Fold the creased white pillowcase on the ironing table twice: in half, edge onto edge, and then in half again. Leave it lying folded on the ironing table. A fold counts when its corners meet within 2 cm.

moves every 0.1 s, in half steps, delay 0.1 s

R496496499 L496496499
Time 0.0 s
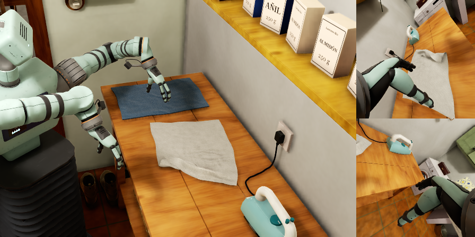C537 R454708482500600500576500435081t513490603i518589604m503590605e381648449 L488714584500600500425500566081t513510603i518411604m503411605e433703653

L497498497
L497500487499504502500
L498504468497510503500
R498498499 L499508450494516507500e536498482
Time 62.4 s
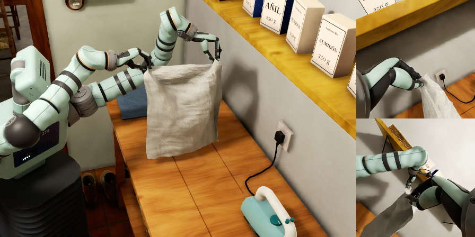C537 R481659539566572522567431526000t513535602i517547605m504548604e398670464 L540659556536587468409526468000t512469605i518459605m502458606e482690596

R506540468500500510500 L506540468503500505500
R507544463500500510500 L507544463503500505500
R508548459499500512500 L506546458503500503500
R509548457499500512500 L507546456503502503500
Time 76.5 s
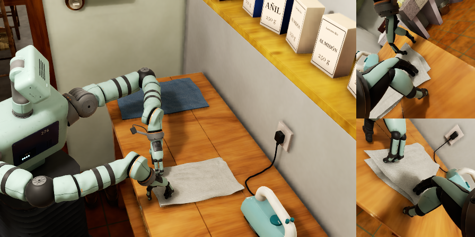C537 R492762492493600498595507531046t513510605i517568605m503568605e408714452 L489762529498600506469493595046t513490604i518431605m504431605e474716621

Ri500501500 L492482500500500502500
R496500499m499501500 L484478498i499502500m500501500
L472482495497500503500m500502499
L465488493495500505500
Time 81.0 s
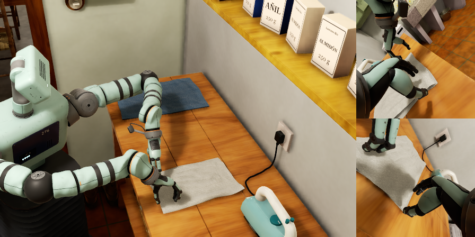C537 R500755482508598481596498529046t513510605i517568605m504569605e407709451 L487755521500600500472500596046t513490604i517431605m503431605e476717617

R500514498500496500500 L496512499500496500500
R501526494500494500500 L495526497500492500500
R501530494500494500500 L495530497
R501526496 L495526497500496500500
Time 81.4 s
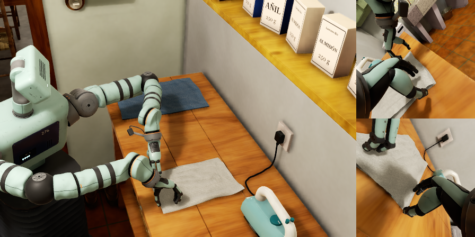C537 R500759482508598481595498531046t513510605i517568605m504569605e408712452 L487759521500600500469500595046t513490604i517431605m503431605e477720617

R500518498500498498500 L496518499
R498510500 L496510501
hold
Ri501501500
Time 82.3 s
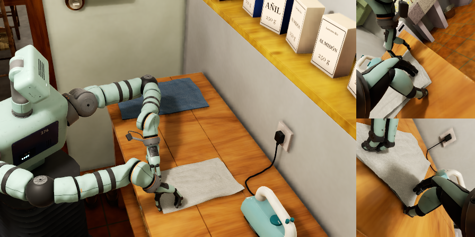C537 R501763482509598481594497533045t512511605i517568605m504568605e408715452 L486763520501600498467502594045t513489604i517431605m503432605e477723617

R504506501t502523495i500486498m500494498 L499506496t500496500i500504500m500504500
R504506501t502521495i500486498m500493499 L501506494t500496500i500502500m500501500
R504506499t502515496i500487498m500493499 L501506494t501490499i500507500m500503500
R502504499t501509498i500489498m500493499 L501506494t501481497i500511499m500504500
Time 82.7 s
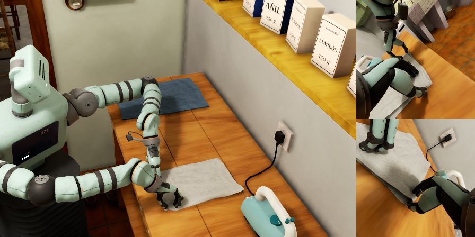C537 R502763482510598482594497533019t514529601i517559604m504561604e409715454 L487763519501600498467502594039t513487604i518435605m503435605e477724616

R502504500i500491498m500494499 L501506494t502479495i500512498m500506499
R504504501t500505499i500493499m500495500 L501506494t501483496i500513498m500506499
R502502500t500505499i500493499m500496500 L499506496t501489497i500512498m500506499
R502502500m500496500 L499504498i500510498m500505499
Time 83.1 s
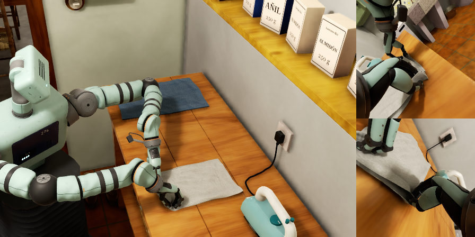C537 R503763482510598482594497533004t515536600i517550603m504554603e409716455 L487763518501600498467503594013t514467601i518443604m504441604e478725614

R504504501t500507497i500493498m500496499 L500504498t500495499i500509498m500505500
R504504501t500508497i500492498 L501504496i500509498m500505500
R506504501t500509497m500497500 L501504496t500494498i499509498
R506504501 L501504496t500492497i499510498m500505499
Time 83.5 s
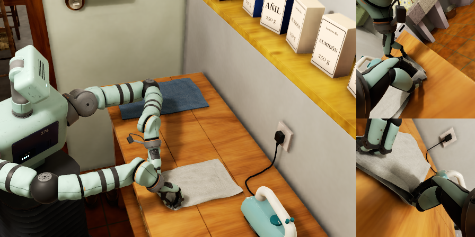C537 R504763483510598482594497533001t514536601i517549603m504549603e410716457 L488763517501600498467502594005t514464601i518448603m504446604e479726613

R504504499t500510496i500492497m500498500 L501504494
R504504499t500511496i500491497m500498500 L501506494t501491497i500510497m500505499
L501506496t501490496i500510497
Lt501489496m500505499
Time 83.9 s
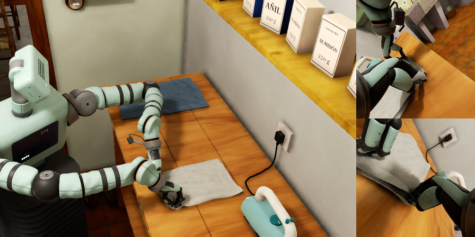C537 R506763483510598481594497533000t514536601i517549604m504547603e411716459 L488763516501600498467502594004t514465601i517450604m503448604e479727612

R500502500i500490497m500499500 L500504500i500510497
R500500500t500511496 L500502500i500511496
R499498498t500512495i500489496m500498499 L500500500t501488495m501505498
R499496498 L498498500
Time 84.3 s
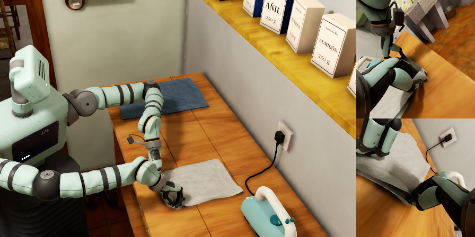C537 R506762483510598481594497533000t515536602i517549604m504546603e411716460 L488762516501600498467502594003t514465602i518450604m503449605e479727612

Rt500513495i499488496 L498498500
Lm500505498
hold
Rm500497499
Rt500507497i500492497m500499500 L498496501
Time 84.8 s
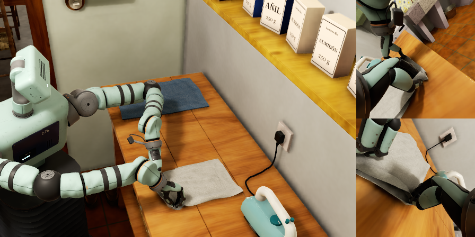C537 R506762483509598481594497533000t514536602i517549605m504546603e411716459 L488762516501600498467502594003t514465602i518450604m504449605e480726612

R496490501500500498500t499503499i500494498m500501501 L498488501
R494476500499500496500 L496476499
R492458500500500494500 L496458499
R488442499501500494500 L494440500e506476493
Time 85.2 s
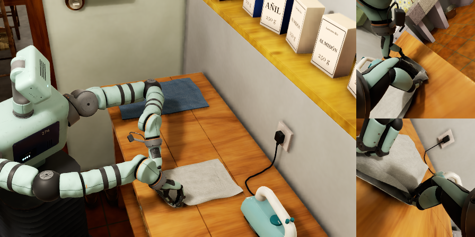C537 R506759483511598481594495533000t514535603i517548605m504547604e410714458 L488759516501600498467502594003t514465602i518450604m504450605e480725612

R484428498502500492500 L489426501500502500500
R480420497500502492500e489454479 L487416501
R476416498500502494500 L485412500i499511496
R473414500501500494500 L485410502
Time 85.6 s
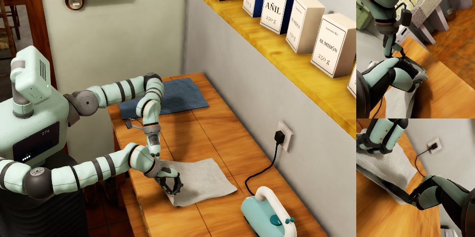C537 R503743483517597481594490532000t514535603i517548605m504547604e408706452 L486742516501600498468502595003t514465602i518450604m504450605e481716611

R472414497502500492500t500505498m500499500 L483410502t500487495m500505498
R470416497502500492500 L482412500
R469416499501500494500t500504499 L482412500502500500500
R469418499500500494500 L481410501i499512496m500506498
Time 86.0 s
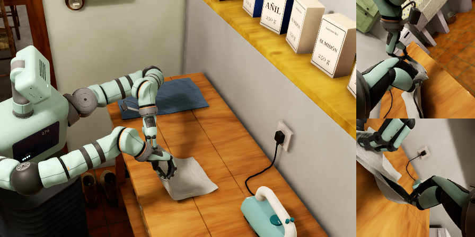C537 R498724482522596482593484532000t514535603i517548605m504546604e403696447 L483723516501600499468502595003t514465602i518450605m503450605e481706608

R470418497500500492500 L481412501500502500500
R472418497502502492500 L481414501t501486494
R474422498501502494500t500505498 L483418502i499513495
R478428497500500494500 L485424500m501506497
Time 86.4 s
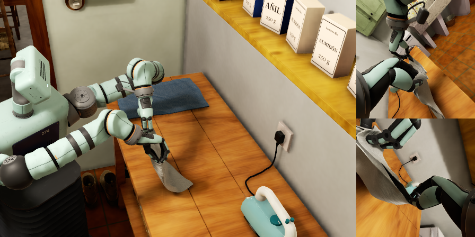C537 R492707482527595482593479531000t514535603i517548605m504546604e398687444 L480704517500600499469501595002t514465602i517451605m503450605e483699602

R484438500500500492500e487470503 L490436500
R488450499502500492500 L494448500e505482470
R492464500501500494500 L494462500500500500500
R496478499 L496478499
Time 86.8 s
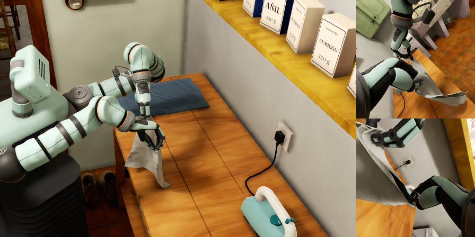C537 R489694482532593483591474531000t514535603i517548605m504546604e394680444 L478691517500600499469501595002t514466602i517451605m504451605e483693597

R496486499 L498488500
R496494501500500498500
hold
R496498499
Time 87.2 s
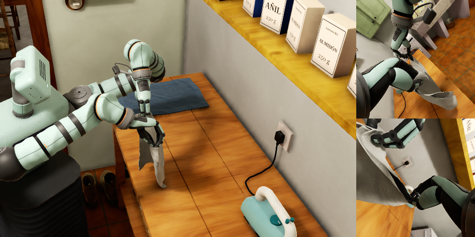C537 R489692482534593483591473531000t514535603i517548605m504546604e394680444 L478690517500600499469501595002t514466602i517451605m504451605e484692595

L496496499
hold
hold
hold
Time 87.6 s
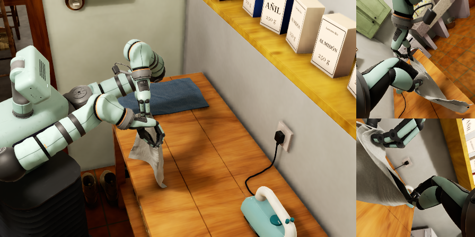C537 R489692482534593483591472531000t514535603i517548605m504546604e394680444 L478689517500600499469501595002t514466602i517451605m504451605e484692595

hold
hold
hold
hold
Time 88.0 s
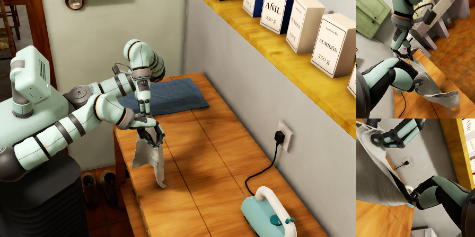C537 R489692482534593483591472531000t514535603i517548605m504546604e394680444 L478689517500600499469501595002t514466602i517451605m504451605e484692595

hold
hold
hold
hold
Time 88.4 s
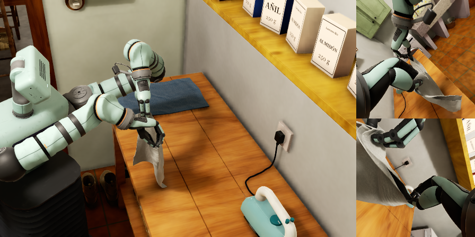C537 R489692482534593483591472531000t514535603i517548605m504546604e394680444 L478689517500600499469501595002t514466602i517451605m504451605e484692595

hold
hold
hold
hold
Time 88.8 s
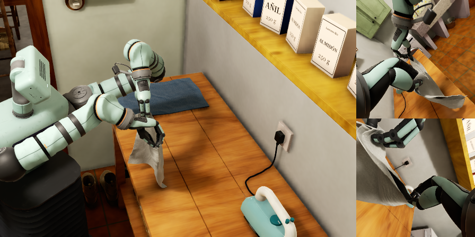C537 R489692482534593483591472531000t514535603i517548605m504546604e394680444 L478689517500600499469501595002t514466602i517451605m504451605e484692595

hold
hold
hold
hold
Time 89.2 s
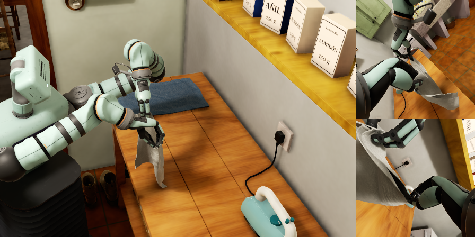C537 R489692482534593483591472531000t514535603i517548605m504546604e394680444 L478689517500600499469501595002t514466602i517451605m504451605e484692595

hold
hold
hold
hold
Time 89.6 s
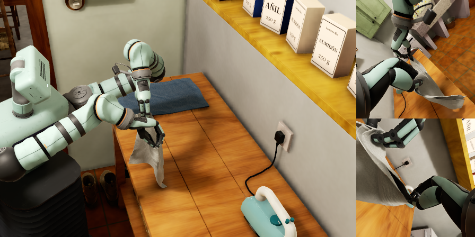C537 R489692482534593483591472531000t514535603i517548605m504546604e394680444 L478689517500600499469501595002t514466602i517451605m504451605e484692595

hold
hold
hold
hold
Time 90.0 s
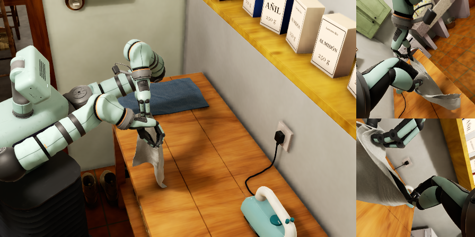C537 R489692482534593483591472531000t514535603i517548605m504546604e394680444 L478689517500600499469501595002t514466602i517451605m504451605e484692595

hold
hold
hold
hold
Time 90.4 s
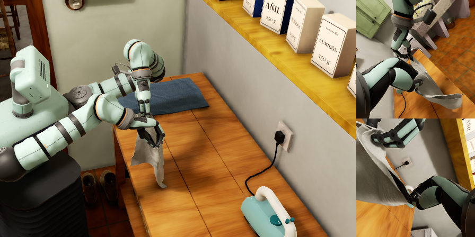C537 R489692482534593483591472531000t514535603i517548605m504546604e394680444 L478689517500600499469501595002t514466602i517451605m504451605e484692595

hold
hold
hold
hold
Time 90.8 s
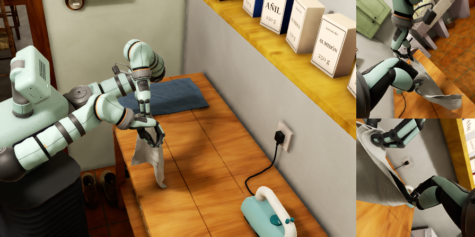C537 R489692482534593483591472531000t514535603i517548605m504546604e394680444 L478689517500600499469501595002t514466602i517451605m504451605e484692595

hold
hold
hold
hold
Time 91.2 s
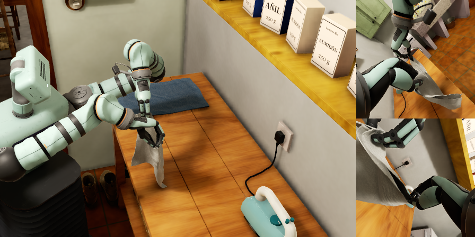C537 R489692482534593483591472531000t514535603i517548605m504546604e394680444 L478689517500600499469501595002t514466602i517451605m504451605e484692595

hold
hold
R496488499 L496498501
R496478501 L496500501
R495468503 L496502499
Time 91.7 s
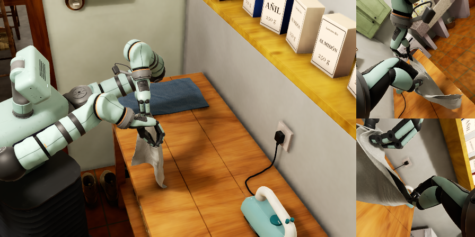C537 R490691481534593483591472531000t514535603i517548605m504546604e394679444 L478690517500600499469501595002t514466602i517451605m504451605e483692595

R495464503 L496502499
R496468501 L496502501
R496478501
R496486501 L498498500
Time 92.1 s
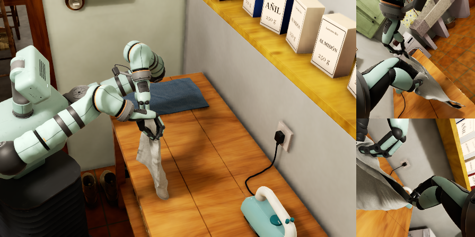C537 R489685482534593483591473531000t514535603i517548605m504546604e394677446 L478691517500600499469501595002t514466602i517451605m504451605e483692596

hold
hold
hold
hold
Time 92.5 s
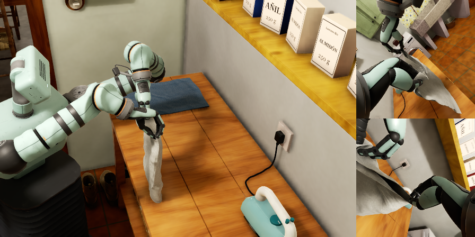C537 R489684482534593483591473531000t514535603i517548605m504546604e394676447 L478691517500600499469501595002t514466602i517451605m504451605e484692596

hold
L494496499
hold
hold
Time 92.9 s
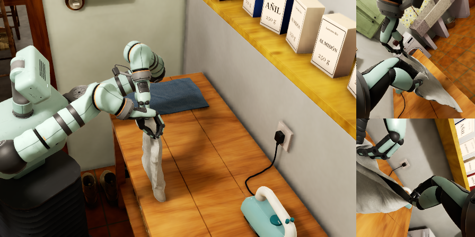C537 R489684482534593483591472531000t514535603i517548605m504546604e394676447 L478691517500600499469501595002t514466602i517451605m504451605e484692596

hold
hold
hold
hold
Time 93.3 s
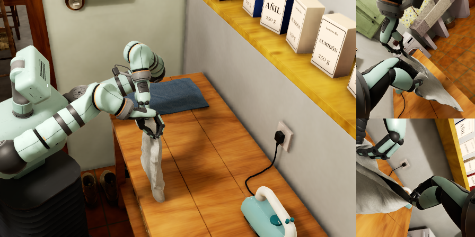C537 R489684482534593483591472531000t514535603i517548605m504546604e394676447 L478691517500600499469501595002t514466602i517451605m504451605e484692596

hold
hold
hold
hold
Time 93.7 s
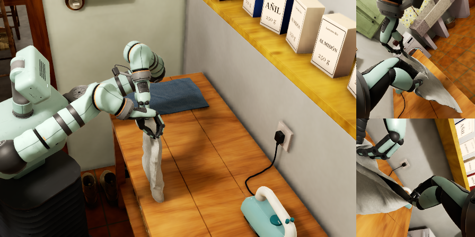C537 R489684482534593483591472531000t514535603i517548605m504546604e394676447 L478691517500600499469501595002t514466602i517451605m504451605e484692596

hold
hold
hold
hold
hold
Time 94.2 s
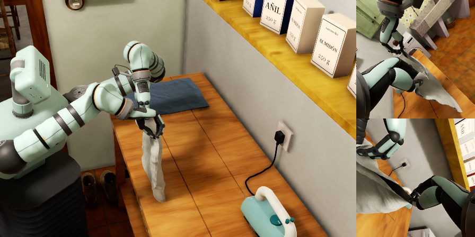C537 R489684482534593483591472531000t514535603i517548605m504546604e394676447 L478691517500600499469501595002t514466602i517451605m504451605e484692596

hold
R501500504499500496500 L497504503
R505506512500500492500 L500514506
R514516520500500490500 L507526512
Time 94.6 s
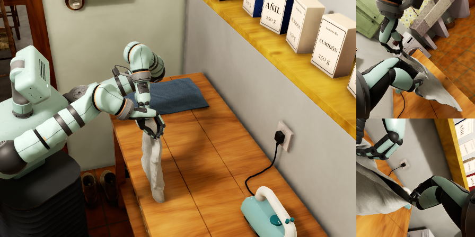C537 R490685483536592483590471531000t514535603i517548605m504546604e394676447 L478692517500600499469501595002t514466602i517451605m504451605e483693596

R523528524501500486500 L514538518
R529540526500500484500 L523548522
R531548526500500485500 L529552526
R533550525501498486500 L535552525
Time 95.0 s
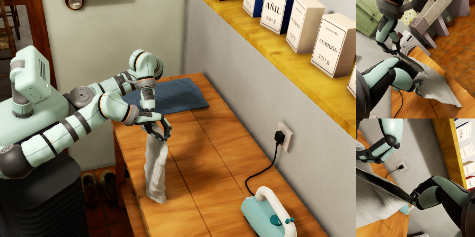C537 R496692488545588483587461531000t514535603i517548605m504546604e397681447 L483702521500600499469501595002t514466602i517451605m504451605e481697604

R535552523502498484500 L539552524e477512542
R536554519502500484500 L541552525e476508537
R536556519500500484500 L543550525e475500533
R536554519500500484500 L548550524e477492525
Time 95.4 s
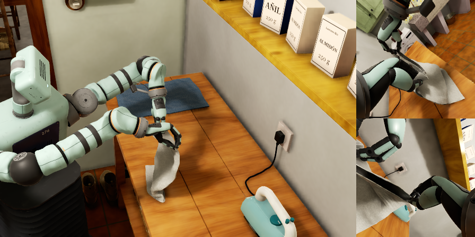C537 R506705493555582484582452531000t514535603i517548605m504546604e402689449 L492714527500600499469501595002t514466602i517451605m504451605e475698615

R537552517501498486500 L548550522e484494517
R537554517501498486500t500505498i500494498 L546550522e497520512
R537554515500500484500 L548548522e511548505
R537550515500500484500t500507498i500493498m500499500 L546546522
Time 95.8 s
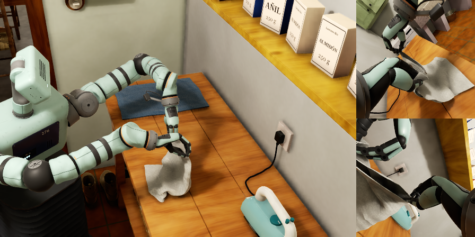C537 R515717497563576485576443531000t514535603i517548605m504546604e408701454 L504726531500600499469501595002t514466602i517451605m504451605e471698620

R535548515500500484500t500509497i500491497 L542544521
R530538512502500484500t501511496i500490496m500498499 L535536517
R522530510502500484500t501514494i499488495m500497498 L528530513
R513522505499500487500t501512495i499489496m500498499 L518520509
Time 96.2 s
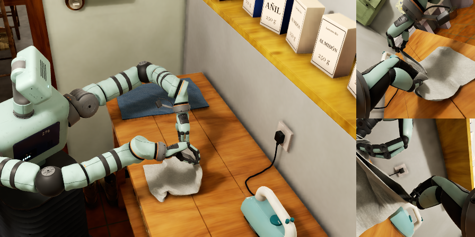C537 R524727500572568486569434531000t514536603i518548605m504544603e411713461 L514736535500600499469501595002t514466602i517451605m504451605e473708620

R507512504500500490500t500510496i499490496 L509510506
R501504502t500504499i500493498m500502502 L503502503
L498498501
hold
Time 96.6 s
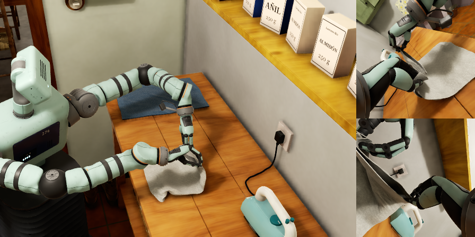C537 R526731501576564486565430530000t513536603i517548605m504544604e412719465 L516738536500600499469501595002t514466602i517451605m504451605e474711620

Rt500506498
Rm500499500
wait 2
R494494500
Ri500493497
hold
